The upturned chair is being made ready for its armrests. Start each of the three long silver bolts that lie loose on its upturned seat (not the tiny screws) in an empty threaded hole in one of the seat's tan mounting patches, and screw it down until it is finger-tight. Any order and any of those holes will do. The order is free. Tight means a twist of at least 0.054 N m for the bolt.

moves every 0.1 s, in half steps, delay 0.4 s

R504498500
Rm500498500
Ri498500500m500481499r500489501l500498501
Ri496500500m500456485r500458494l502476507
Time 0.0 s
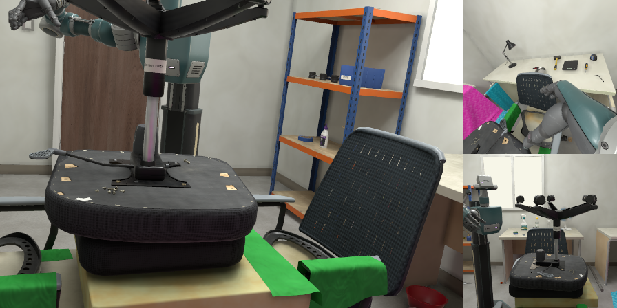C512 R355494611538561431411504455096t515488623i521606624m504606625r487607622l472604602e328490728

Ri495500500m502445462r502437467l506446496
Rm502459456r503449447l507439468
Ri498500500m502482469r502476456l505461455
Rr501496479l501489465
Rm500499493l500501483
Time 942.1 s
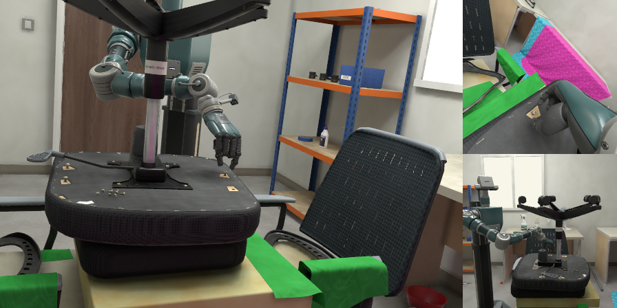C512 R505574567504600496564495424017t514524624i516569626m506544574r490540566l479539559e409533618

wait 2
R483478508500498500500t500503500i499495499
R463460515497494501500t500504500i500494499e453472487
R432462528495490502500t500504500i500494500e417462486
R407478539495486502500t500504500e392474498
R392488545497484503500t500501500i500499500e382486513
R392490545496484505500t501507499i501493498m500500499r500500499l500500499e385504530
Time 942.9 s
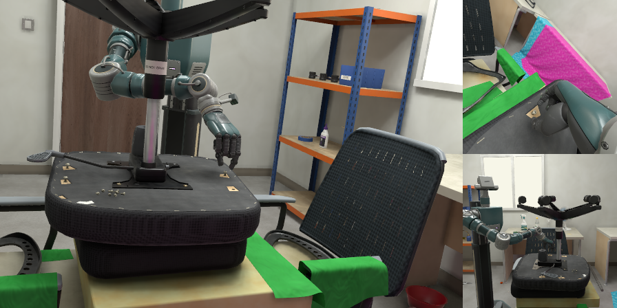C512 R503572567504600496565494424014t515526624i515567625m506544574r490540566l479539560e404531617

R392490545496484505500t500499500i500498500m500500501r500500501l500499500e390506538
R394492546496482505500t500505499i500494499m500500499r500500499l500500499
R393490544496482505500t499499501i499503501m500500501r500500501l500500501
R395488542496484505500
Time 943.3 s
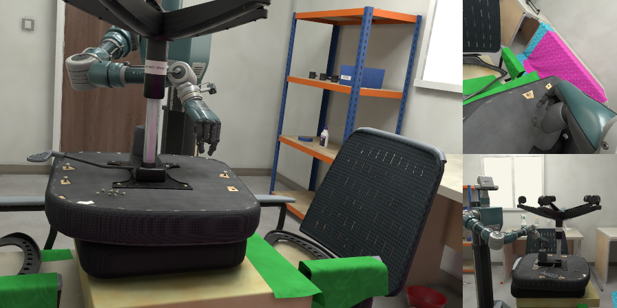C512 R481567575502600491573493432007t515531624i516562625m507544574r490540566l479539560e382527619

R394490544496484505500
R395492538494484504500t500499500
R398498509494482504500
R404504475496482505500r500500499
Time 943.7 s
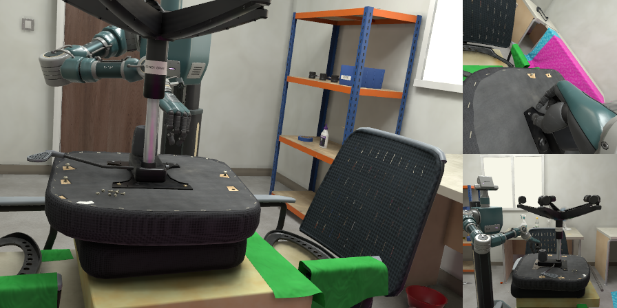C512 R459565584500599488581493441005t515532624i516560625m507544574r490540566l478539560e360526629

R414512442496482505500
R424518422496484505500
R430520414494484504500
R431518412493484506500
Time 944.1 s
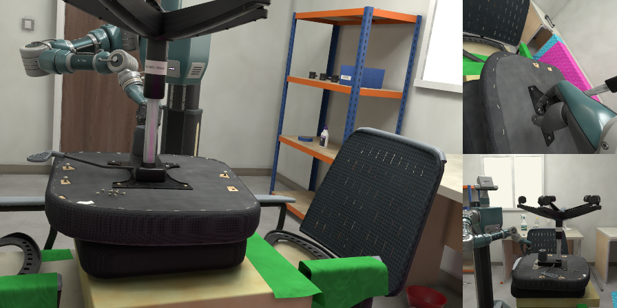C512 R440564588500599484587492451006t515532624i515562625m507544575r490540567l478539560e343520642

R428516413493484506500
R430518414493484506500
R433522413494484504500
R438522415494486504500e534510466
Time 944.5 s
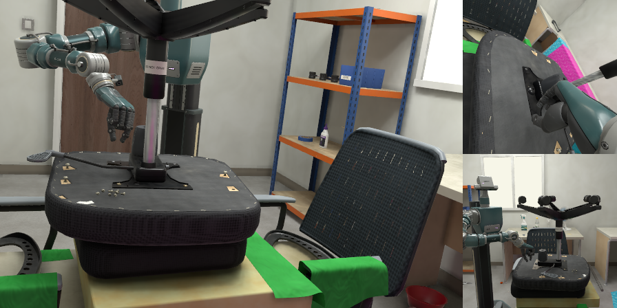C512 R424567572500598480592493462006t515531624i515562625m507544575r490540566l478539560e341517643

R455524431497490503500
R474520450
R491514475
hold
